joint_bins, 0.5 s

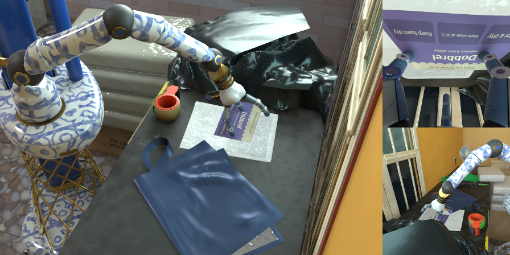R joints -64 58 13 74 -50 29 1, 327 632 34, 35 37 -86, -35 91 24, 136, tips 0 -76 147, 65 39 147, -66 38 147. Torso joints 482. Camera 1258 6 1071, -65 29 -70, 43 90 -2

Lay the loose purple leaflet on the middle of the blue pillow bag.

127 127 127 131 127 127 130 103 128 154 129 96 111 129 160 110 129 128
